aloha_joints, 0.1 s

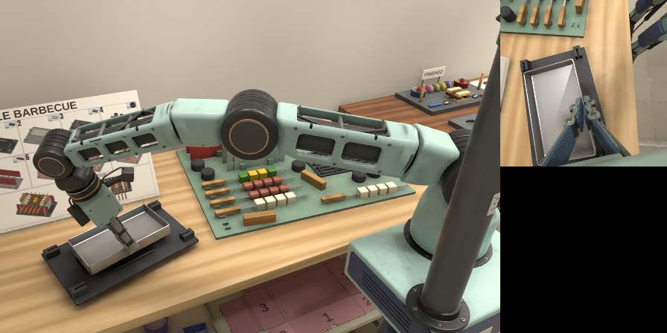R joints -59 75 -1 34 -13 87 -45, 412 503 915, 7 -34 -94, -96 -28 3, 2. Torso joints 419. Base. Camera -366 589 1575, 76 -37 -53, -43 -90 1
[-1.032, 1.302, -0.014, 0.592, -0.229, 1.515, -0.786, 0.02, 0.419, 0.000, 0.000, 0.000]

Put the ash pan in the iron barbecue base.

[-1.031, 1.332, -0.013, 0.542, -0.229, 1.538, -0.791, 0.00, 0.420, 0.000, 0.000, 0.000]
